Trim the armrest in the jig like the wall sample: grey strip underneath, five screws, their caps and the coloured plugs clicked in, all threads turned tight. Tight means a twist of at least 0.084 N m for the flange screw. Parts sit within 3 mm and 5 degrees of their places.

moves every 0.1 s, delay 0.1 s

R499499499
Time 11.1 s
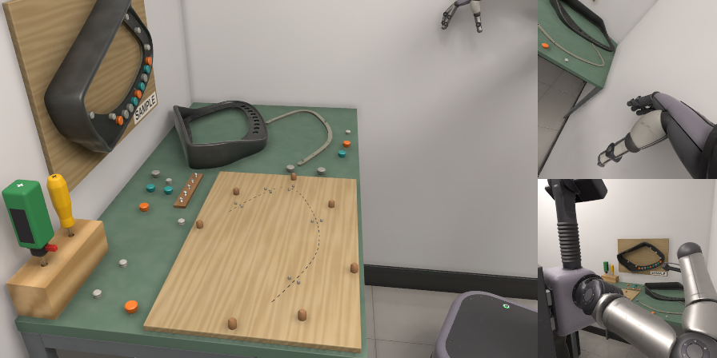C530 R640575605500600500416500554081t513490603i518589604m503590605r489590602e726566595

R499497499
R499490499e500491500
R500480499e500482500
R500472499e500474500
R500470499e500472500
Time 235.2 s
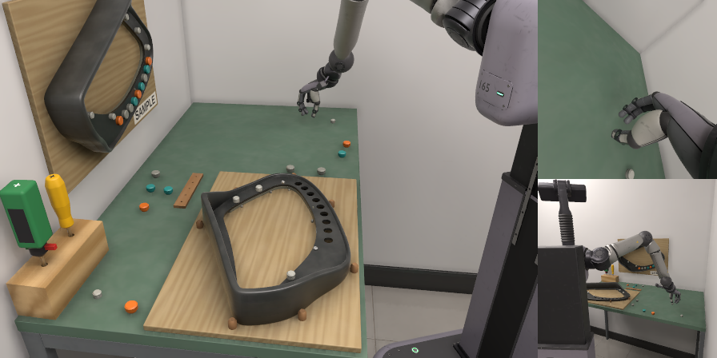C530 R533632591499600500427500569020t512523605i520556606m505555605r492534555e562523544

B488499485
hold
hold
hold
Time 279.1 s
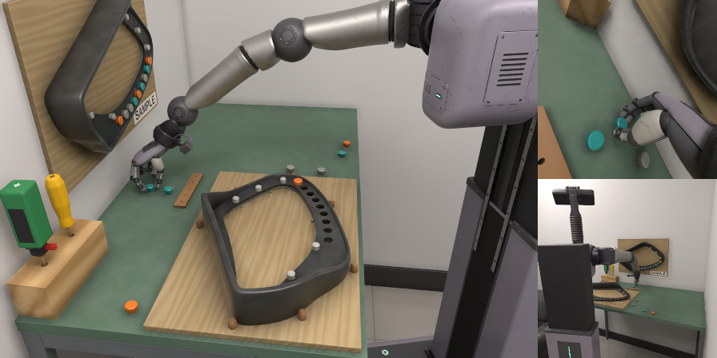C530 R427642496500600500402500479016t513526604i520555605m505555605r492534552e512559504

R534481496500489501500r500500498
R548483495500485500500
R553487494500481500500
R556490493500479500500t500507498i500496499r500501499
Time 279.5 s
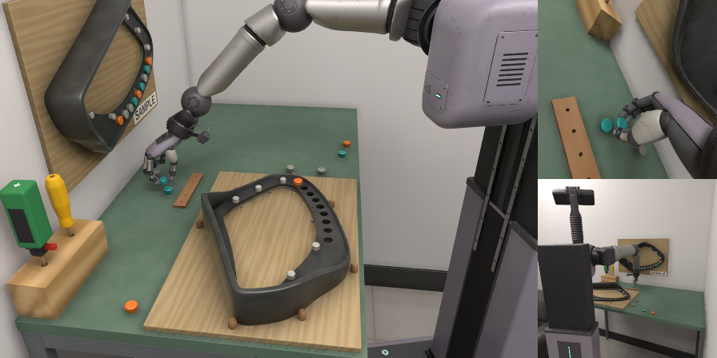C530 R438636495500600500406500467016t513526604i520555605m505555605r492534550e513545512

R558492492500478500500t500508498m500495498r500501499
R562492491499477500500t500509498r500501498
R564492491499477499500i499496499
R565492492500477499500r500501498
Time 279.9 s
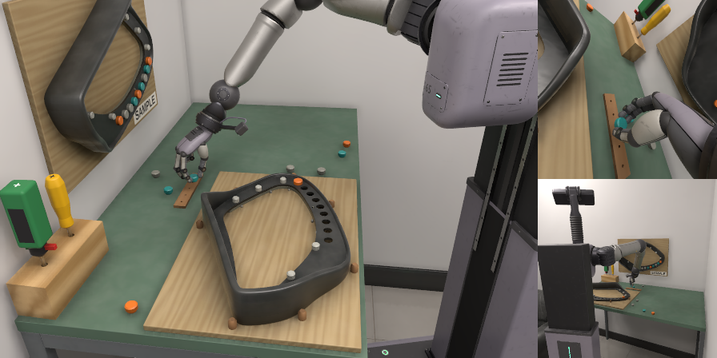C530 R457634493499600500417499445016t513526605i520554605m506555605r492535549e521536526

R565492492500477499500
R565493492500476499500
R565494492500476499500
R565495493500477500500
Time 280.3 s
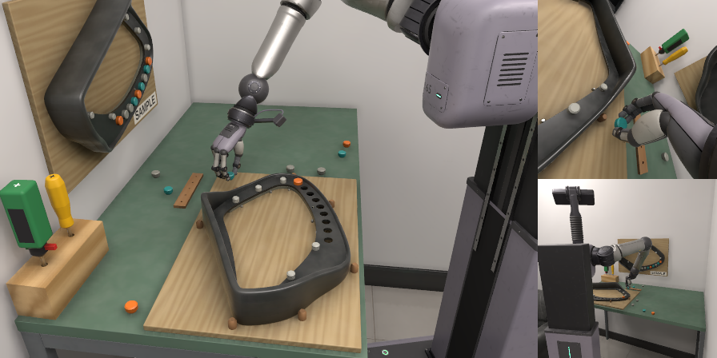C530 R479631491500600500435500424016t513526605i520554605m506555605r492536547e530532538

R565497493500477500500
R564499492500477500500
R563500492500477499500
R558502493500478499500
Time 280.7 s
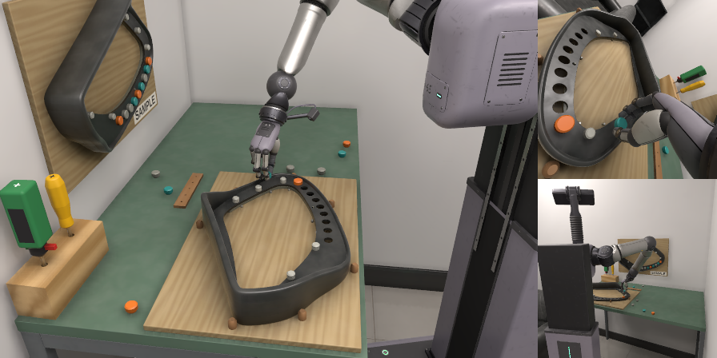C530 R500630489499600500457500410016t513526605i520554605m506555605r492536547e540531546

R548503494500480499500
R537507495500485499500
R526511497500491499500
R517512498
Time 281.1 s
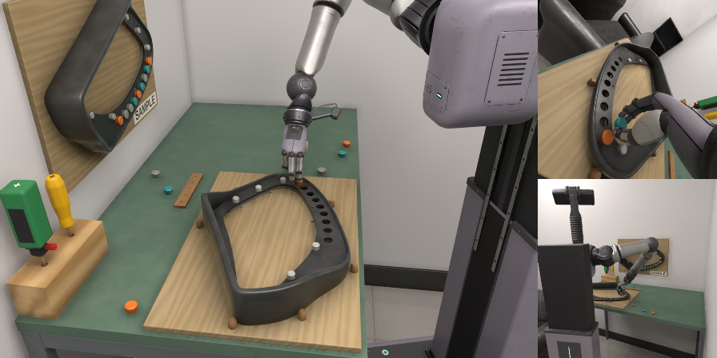C530 R516632487500600500477500403016t513526605i520554605m506555605r492536547e547532550

hold
R504503499
hold
hold
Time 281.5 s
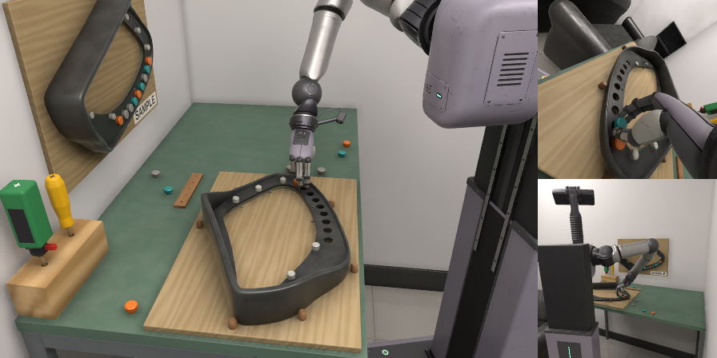C530 R519635487500600500479500402016t513526605i520554605m506555605r492536547e546534550

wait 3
R499500499
hold
R499500499
hold
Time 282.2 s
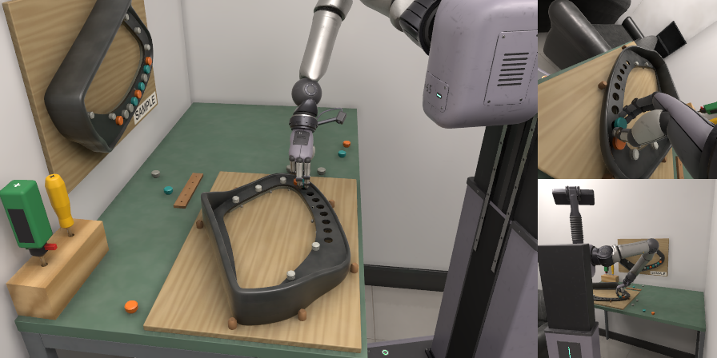C530 R519635487500600500479500402016t513526605i520554605m506555605r492536547e546534550

R500500499
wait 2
R500502499
R501503499
R501505499
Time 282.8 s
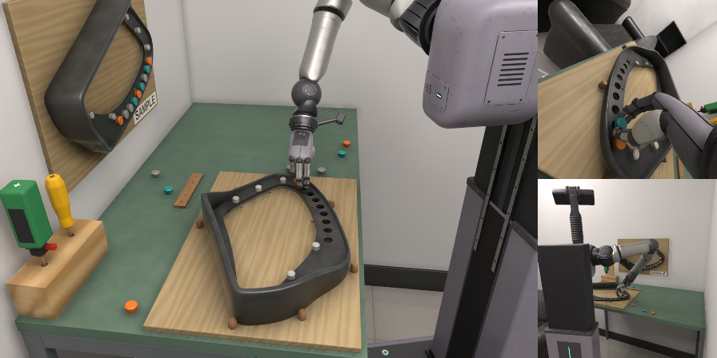C530 R519635487500600500479500402016t513526605i520554605m506555605r492536547e546534550

R501504499
hold
R500501499
hold
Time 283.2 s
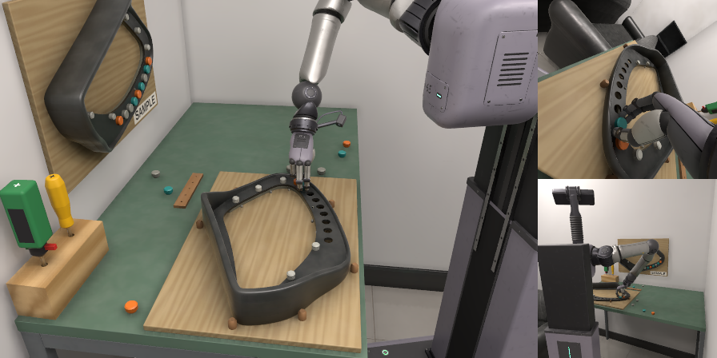C530 R519637487500600500479500402016t513526605i520554605m506555605r492536547e546535550

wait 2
Rt500504499i500498499m500497499
Rt499500500i500499500m500499500
Rt500498500i500502500m500502500
Rt500497500i500503500m500503500
R500500500t500496500i500504500m500504500
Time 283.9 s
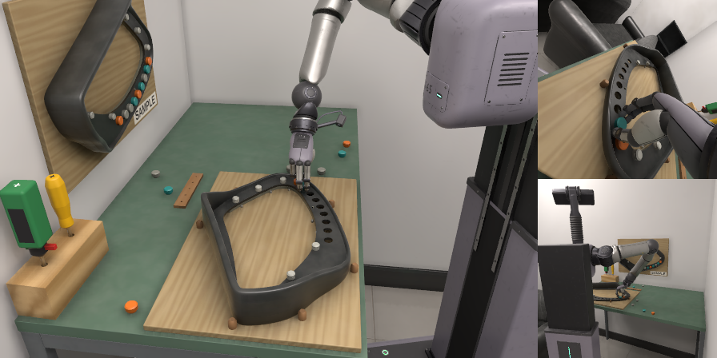C530 R519637487500600500479500402017t513525605i520555605m506555606r492536547e545535550

Rt500496500i500504500m500504500
Rt500496500i500501500m500501500
Rt500496500
R500496499t500496500
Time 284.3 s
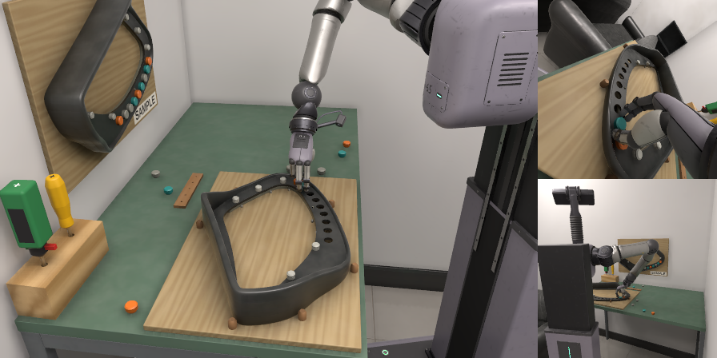C530 R519637487500600500479500402024t512523604i520559605m506559605r492536547e546536550

R499489500t500496500
R492485502500503501500t500496501
R480486505500509501500t500498500r500499502
R467491509500516500500t501500500r500499504
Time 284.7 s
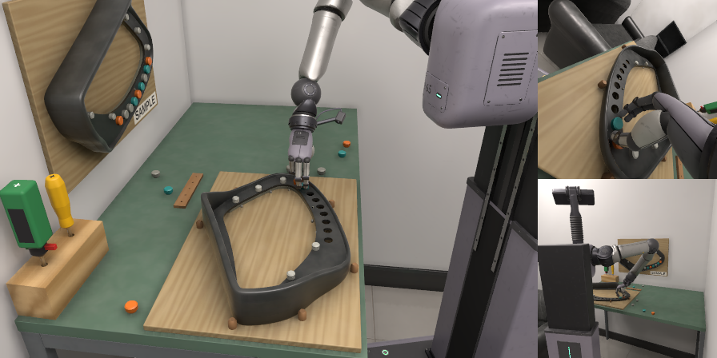C530 R518634487500600500479500402027t512519604i520558605m506559605r492536547e547534551

R455495512500520500500t500501500r500499504
R449498513500523500500r500499505
R449499513500524500500t500501500r500499504
R451499513500524500500r500499504
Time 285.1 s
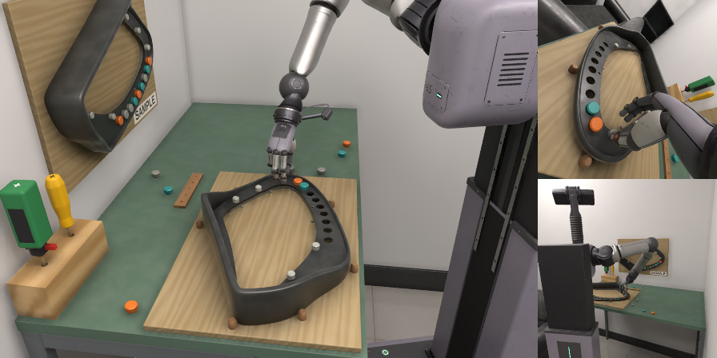C530 R505632491500600500459500409027t513519605i520558605m506558605r492535551e545532549

R451499513500524500500
R450499514500524501500
R449500514501524501500
R449500514501524501500
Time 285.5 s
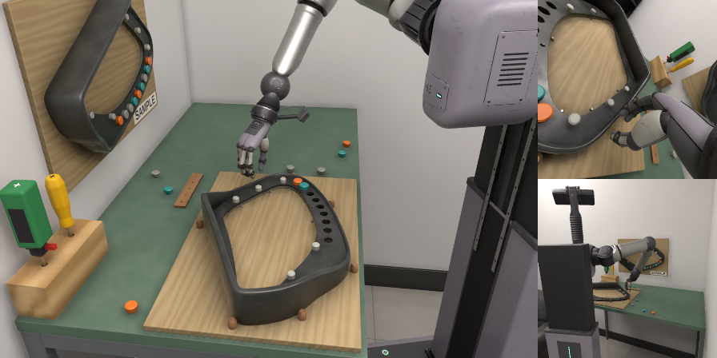C530 R488632496500600499435500424026t513520605i520558605m506558605r492534555e538531544

R448499514500524500500
R448499514500524500500
R448499514500524500500
R449499514500524501500
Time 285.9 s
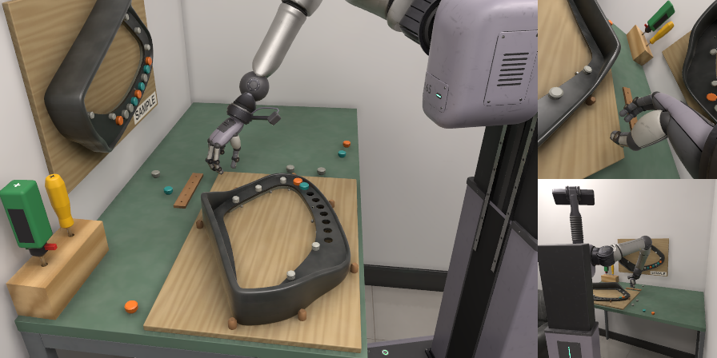C530 R471632501501600500417500445026t513520605i520558605m506558605r492534555e530530537

R449499514501524501500
R449499514501524501500
R449499514501524500500
R449500514500524500500
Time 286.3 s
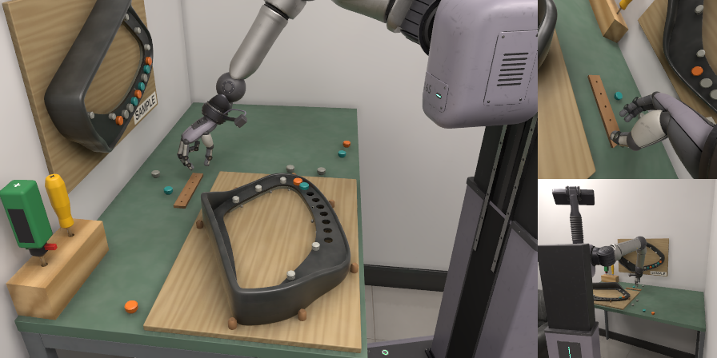C530 R453632506500600500405500470026t513520605i520558605m506558605r492534555e521531525

R450500514500525501500
R454501513500524501500
R461502510501522501500
R469506507501517501500
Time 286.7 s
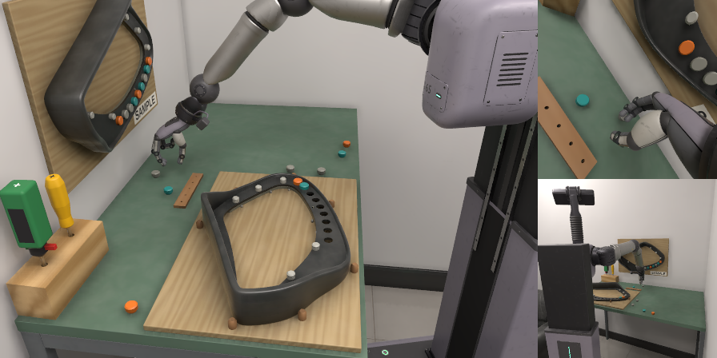C530 R436633511501600499400501498026t513520605i520558605m506558605r492534555e513538511

R476512504501510501500
R485513503
R493509502
R498503501
